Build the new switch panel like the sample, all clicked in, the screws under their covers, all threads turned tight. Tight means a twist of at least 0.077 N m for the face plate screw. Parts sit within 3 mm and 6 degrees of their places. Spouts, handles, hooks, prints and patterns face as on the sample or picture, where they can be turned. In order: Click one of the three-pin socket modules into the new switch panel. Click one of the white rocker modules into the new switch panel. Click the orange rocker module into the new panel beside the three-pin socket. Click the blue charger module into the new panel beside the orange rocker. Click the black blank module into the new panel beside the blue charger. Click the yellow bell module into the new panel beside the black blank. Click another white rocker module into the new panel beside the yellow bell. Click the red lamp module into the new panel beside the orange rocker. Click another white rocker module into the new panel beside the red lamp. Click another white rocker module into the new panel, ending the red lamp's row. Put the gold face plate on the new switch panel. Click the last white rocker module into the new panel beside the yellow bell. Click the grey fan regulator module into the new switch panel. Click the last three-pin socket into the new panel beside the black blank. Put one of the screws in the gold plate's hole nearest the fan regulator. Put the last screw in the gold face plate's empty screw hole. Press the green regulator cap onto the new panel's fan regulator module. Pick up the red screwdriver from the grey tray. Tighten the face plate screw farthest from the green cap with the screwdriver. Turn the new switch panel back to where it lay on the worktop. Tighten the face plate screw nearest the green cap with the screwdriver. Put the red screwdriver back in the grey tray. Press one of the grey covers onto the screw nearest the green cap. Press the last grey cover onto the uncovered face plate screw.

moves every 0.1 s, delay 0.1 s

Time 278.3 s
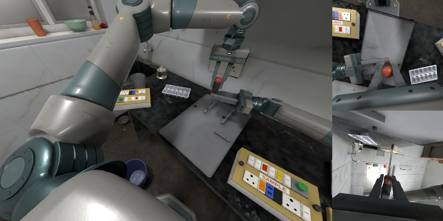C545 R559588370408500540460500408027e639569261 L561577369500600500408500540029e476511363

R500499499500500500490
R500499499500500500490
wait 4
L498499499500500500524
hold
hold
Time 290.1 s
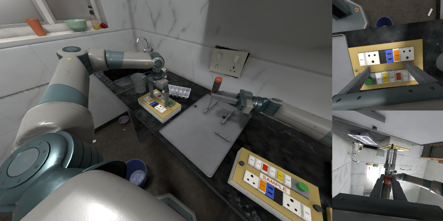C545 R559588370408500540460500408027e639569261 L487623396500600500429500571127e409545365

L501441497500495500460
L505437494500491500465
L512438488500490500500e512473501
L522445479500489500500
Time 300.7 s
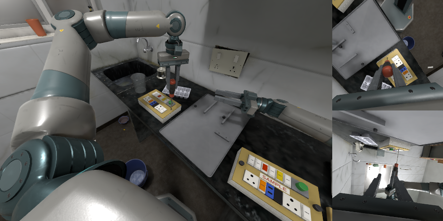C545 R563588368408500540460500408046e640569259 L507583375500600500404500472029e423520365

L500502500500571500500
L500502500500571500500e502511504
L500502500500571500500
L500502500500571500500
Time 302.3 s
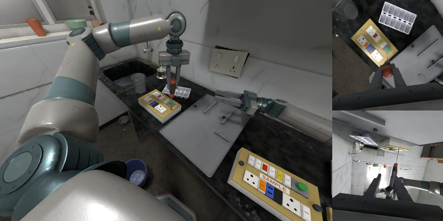C545 R563588368408500540460500408046e640569259 L508583376500600499600500508029e425531369

L500502498501571499500
L500502498500567500500
L501502499500549500500
hold
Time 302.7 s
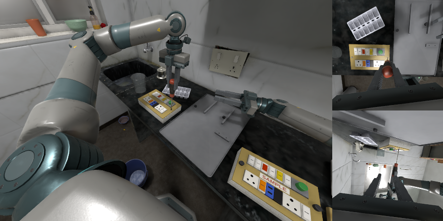C545 R563588368408500540460500408046e641569259 L508583375500600500575500433029e425534369

hold
L500502499
hold
hold
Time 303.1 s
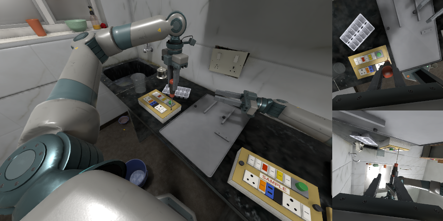C545 R563588368408500540460500408046e640569259 L508583375499600500557500418029e426535370

L500496499501495499500
L500491499501486499500
L500490500501468499500e500490498
L501492500500451500500e501488498
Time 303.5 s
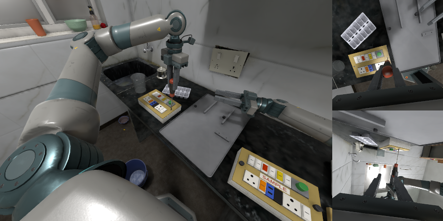C545 R563588368408500540460500408046e640569259 L508583375500600500561500421029e426534369

L500496499500439500500
L500498499500434500500
L500499499500433500500
L499499500500432500500
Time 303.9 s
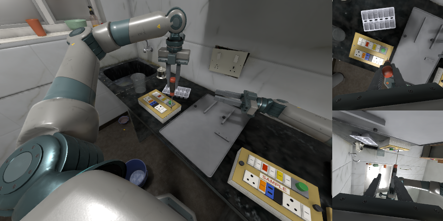C545 R563588368408500540460500408046e640569259 L508581376500600500598500481029e425531368

L499498500500432500500e500492498
L499498499500432500500
L499499499500432499500
L499499499500432499500e499492498
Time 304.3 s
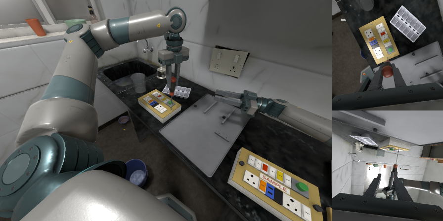C545 R563588368408500540460500408046e640569259 L508581376500600500588500547029e425528368

L499499498500432500500
L499498498500432500500
L499499498500432500500
L499499498500432500500e501490497
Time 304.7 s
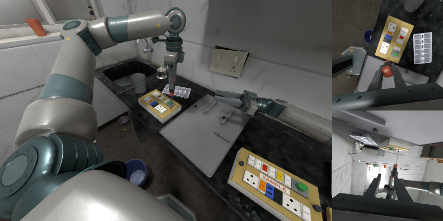C545 R563588368408500540460500408046e640569259 L507581376500600500520500598029e424526367

L499499498500432500500
L500498498500432500500
L500498497500432500500
L500499497500432500500
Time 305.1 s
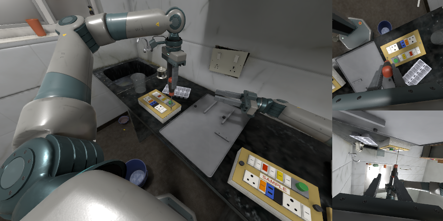C545 R563588368408500540460500408046e640569259 L507581376500600500445500583029e423523366

L500499498500432500500e502489497
L500499498500432500500
L500498498500432500500
L500498497500431500500
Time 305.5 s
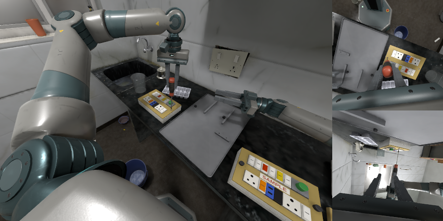C545 R563588368408500540460500408046e640569259 L507581375500600500402500520029e423520365

L500499497500431501500
L501499498500435501500e505488497
L501499498500454500500
L501498498500475500500
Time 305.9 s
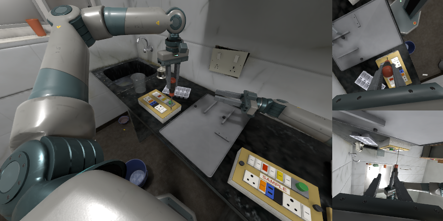C545 R563588368408500540460500408046e641569259 L507581375500600500416500446029e423517364

hold
hold
hold
L500499499
L500502499
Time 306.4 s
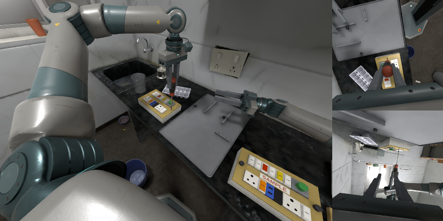C545 R563588368408500540460500408046e640569259 L507581375500600500424500435029e423515363

L499508499
L499510499501512500500
L499507500501533500500
L499503499500553500500
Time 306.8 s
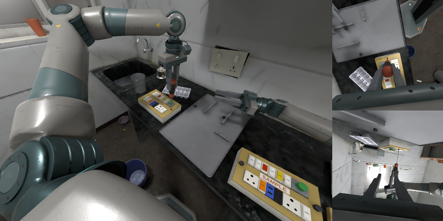C545 R563588368408500540460500408046e640569259 L507583375500600500420500440029e423516363

L499502500500564500500e501512505
L499502500500568500500
L499502500500570500500
L499502500500570500500e502511504
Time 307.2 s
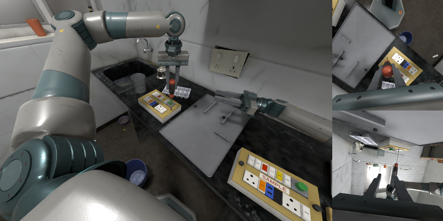C545 R563588368408500540460500408046e640569259 L507583376500600500400500507029e423520365

L499502500500570500500
L500502500500570500500
L500502500501570500500e503510504
L500502500501570500500
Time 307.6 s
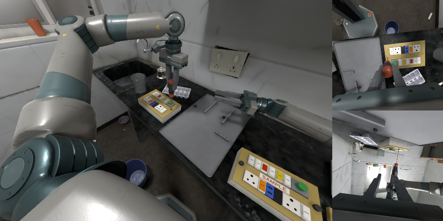C545 R563588368408500540460500408046e640569259 L507583376500600500436500577029e423523366

L500502500501570500500
L500502500500571500500e504511504
L500503500500571500500
L501503500501570500500
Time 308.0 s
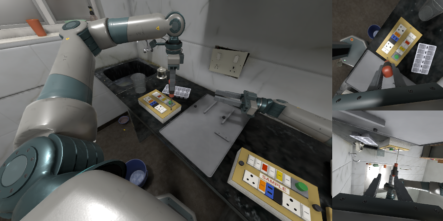C545 R563588368408500540460500408046e640569259 L507583376500600500511500599029e423526367

L501503499501570500500e504508503
L501503499501570500500
L501503499501570500500
L500503499501570500500
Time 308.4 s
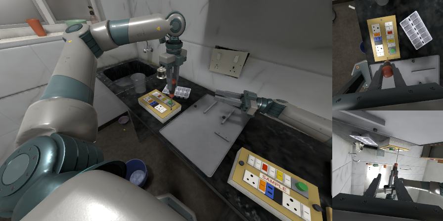C545 R563588368408500540460500408046e640569259 L508583376500600500572500569029e424528368

L500503499500570500500e503509503
L500503499500571500500
L500503499501571500500
L500503498501570500500e502508502
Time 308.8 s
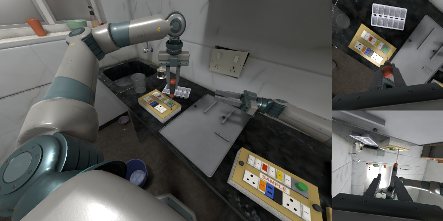C545 R563588368408500540460500408046e640569259 L508583376500600499599500486029e424531369

L500503498501570500500
L500503499500558500500
L500503499500537500500
hold
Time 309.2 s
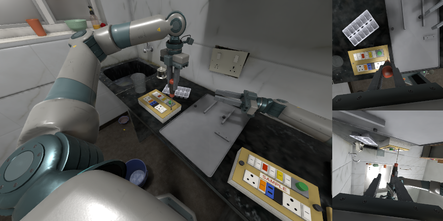C545 R563588368408500540460500408046e640569259 L508583376500600500568500427029e425533369

hold
hold
hold
L500497499500495499500
L500492500500486499500
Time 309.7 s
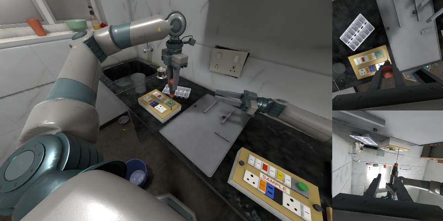C545 R563588368408500540460500408046e640569259 L508583376500600500557500418029e425534369

L500491500501468500500
L500492499501451500500e502491499
L500496498500439500500e500489498
L500498499500434500500
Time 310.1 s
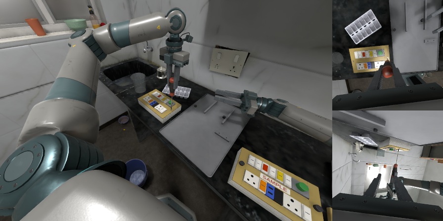C545 R563588368408500540460500408046e641569259 L508581376500600500579500438029e425532368

L500499500500433500500
L500498500500432500500
L499499499500432500500e500492498
L499498499500432499500
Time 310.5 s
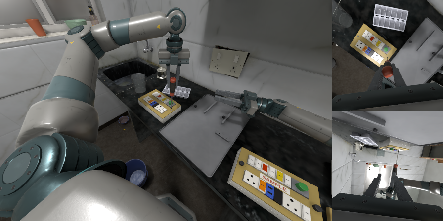C545 R563588368408500540460500408046e640569259 L508582376500600500600500510029e425529368

L499498499500432500500
L499499499500432500500
L499499499500432500500e501492498
L499499499500432500500
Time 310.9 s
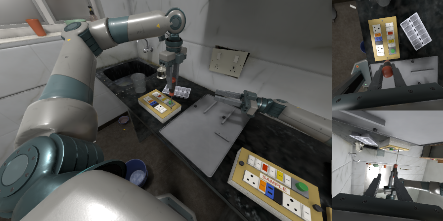C545 R563588368408500540460500408046e641569259 L507581376500600500563500577029e424527367

L499499498500432500500
L499498498501432500500e501492498
L499499498501432500500
L500499498500432500500e501489497
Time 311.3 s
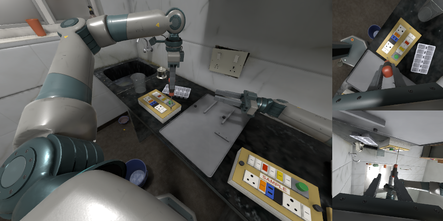C545 R563588368408500540460500408046e640569259 L507581376500600500490500600029e423524366

L500499498500432500500
L500498497500432500500
L500498497500432500500
L500499497500432500500e502490497
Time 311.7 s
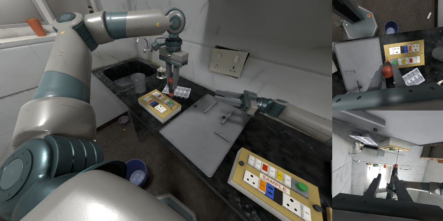C545 R563588368408500540460500408046e640569259 L507582376500600500430500571029e423521365

L500499498500432500500
L500498498500432500500
L501498498500432500500
L501498498500435500500e504488497
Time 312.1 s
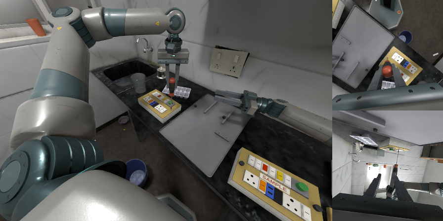C545 R563588368408500540460500408046e640569259 L507581375500600500400500491029e422517364

L501499498500453500500
hold
hold
hold
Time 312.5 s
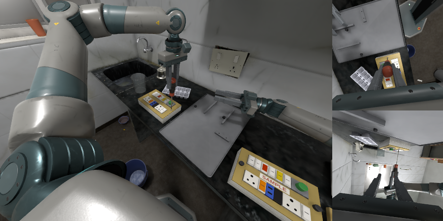C545 R563588368408500540460500408046e640569259 L507581375500600500421500439029e423514363

L499499499500499500500
hold
hold
L500504498
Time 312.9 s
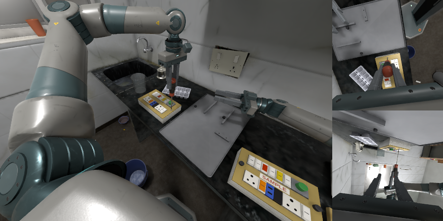C545 R563588368408500540460500408046e640569259 L507582375500600500424500435029e423514363

L499508498500504500500
L499508499500522500500
L499505499500544500500
L499502499500560501500
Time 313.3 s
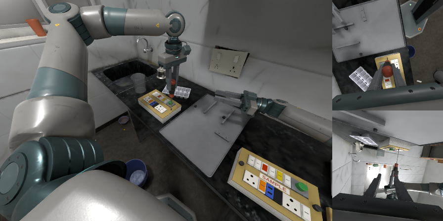C545 R563588368408500540460500408046e640569259 L507584375501600500420500440029e422516363

L499502499501567501500e503512505
L499502500500569500500
L499502500500570500500e502510504
L499502500500570500500
